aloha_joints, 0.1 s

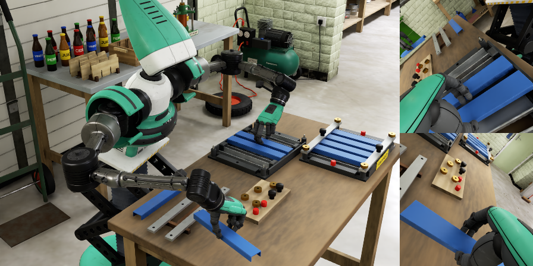R joints 99 76 -79 87 119 -73 -58, 539 -362 75, 0 0 -100, 42 91 0, 30, tips 15 24 124, 24 69 125, 7 69 125, -10 42 56, -22 41 51. L joints 84 77 -68 112 122 -80 -70, 423 242 49, -1 0 -100, 21 98 -1, 37, tips 15 -21 124, 24 -73 126, 6 -73 126, -9 -41 57, -22 -42 51. Torso joints 145. Base. Camera 987 -1389 940, -41 79 -45, 89 45 0
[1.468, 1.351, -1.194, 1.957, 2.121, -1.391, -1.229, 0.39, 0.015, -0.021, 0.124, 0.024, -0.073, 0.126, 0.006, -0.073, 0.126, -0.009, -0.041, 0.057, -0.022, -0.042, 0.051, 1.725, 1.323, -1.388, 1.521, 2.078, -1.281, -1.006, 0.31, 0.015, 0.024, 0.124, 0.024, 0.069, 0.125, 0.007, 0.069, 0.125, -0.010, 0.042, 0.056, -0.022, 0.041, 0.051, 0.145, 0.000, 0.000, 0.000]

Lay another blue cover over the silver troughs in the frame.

[1.493, 1.359, -1.169, 1.962, 2.137, -1.411, -1.179, 0.46, 0.015, -0.017, 0.124, 0.024, -0.076, 0.126, 0.006, -0.075, 0.126, -0.010, -0.040, 0.061, -0.022, -0.040, 0.053, 1.772, 1.322, -1.409, 1.654, 2.059, -1.253, -0.893, 0.16, 0.018, 0.053, 0.114, 0.022, 0.054, 0.121, 0.006, 0.054, 0.120, -0.010, 0.043, 0.056, -0.021, 0.041, 0.052, 0.146, 0.000, 0.000, 0.000]
